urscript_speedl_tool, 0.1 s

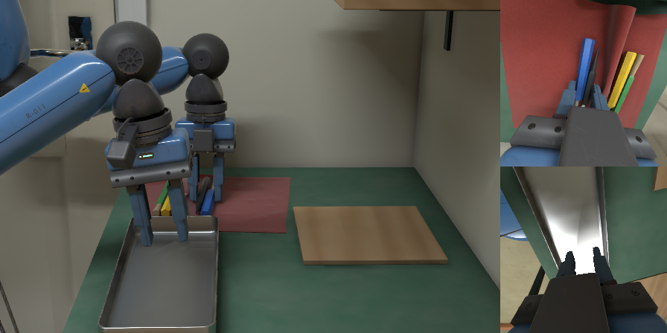R -104 379 871, 15 99 1, 99 -15 2, 34. L -71 447 1187, 0 100 -9, -100 0 5, 30. Base. Camera 464, 0 32 95, 100 0 0

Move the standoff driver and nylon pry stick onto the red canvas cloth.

speedl(in_tool([0.000, 0.000, 0.000, 0.00, 0.00, 0.00]), a=5) # right
rq_move(175) # right
speedl(in_tool([0.000, 0.000, 0.000, 0.00, 0.00, 0.00]), a=5) # left
rq_move(134) # left
set_base([0.000, 0.000, 0.00])
